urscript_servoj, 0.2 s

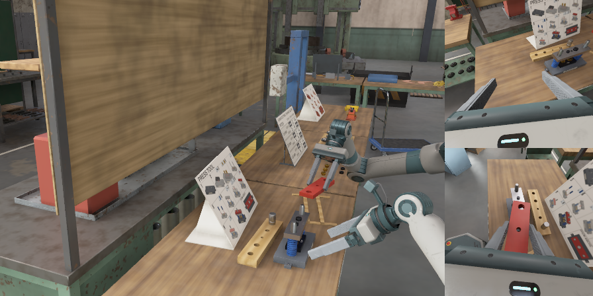R joints 57 35 -30 120 -100 93 3, 590 -109 207, 30 61 -74, 90 -44 -1, 56. L joints 29 63 2 129 -107 82 18, 583 380 233, 72 -30 -63, -39 -92 0, 128. Torso joints 639. Base. Camera 665 1400 798, 19 -94 -29, -98 -20 2
servoj([0.9919, 0.6129, -0.5197, 2.1020, -1.7522, 1.6288, 0.0470]) # right
rq_move(144) # right
servoj([0.5033, 1.0969, 0.0341, 2.2580, -1.8762, 1.4276, 0.3156]) # left
rq_move(0) # left
set_torso([0.639])
set_base([0.000, 0.000, 0.0000])

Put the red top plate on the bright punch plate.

servoj([1.0718, 0.4769, -0.5848, 1.9972, -1.7035, 1.6431, -0.0653]) # right
rq_move(164) # right
servoj([0.5013, 1.0979, 0.0379, 2.2589, -1.8733, 1.4267, 0.3151]) # left
set_base([0.000, 0.000, 0.0002])
